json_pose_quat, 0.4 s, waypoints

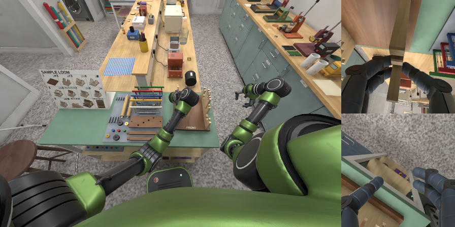R 477 -555 175, 14 -11 -98, -86 -50 -6, 46, tips 0 -32 146, 12 31 147, -12 31 147. L 581 -146 170, 58 -23 -78, 27 96 -9, 5, tips 0 11 145, 12 -11 146, -12 -11 147. Base. Camera 101 -15 779, 51 -9 -85, -17 -99 0
{"right": {"position": [0.477, -0.555, 0.175], "rotation": [0.014, 0.862, -0.499, 0.087], "gripper": 0.046, "thumb": [0.000, -0.032, 0.146], "index": [0.012, 0.031, 0.147], "middle": [-0.012, 0.031, 0.147]}, "left": {"position": [0.581, -0.146, 0.170], "rotation": [0.317, 0.115, 0.937, -0.085], "gripper": 0.005, "thumb": [0.000, 0.011, 0.145], "index": [0.012, -0.011, 0.146], "middle": [-0.012, -0.011, 0.147]}, "base": [0.000, 0.000, 0.000]}

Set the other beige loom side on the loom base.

{"right": {"gripper": 0.047}, "left": {"position": [0.581, -0.145, 0.162], "rotation": [0.318, 0.115, 0.937, -0.083], "gripper": 0.000, "thumb": [0.000, -0.015, 0.130], "index": [0.012, 0.016, 0.130], "middle": [-0.012, 0.016, 0.132]}}
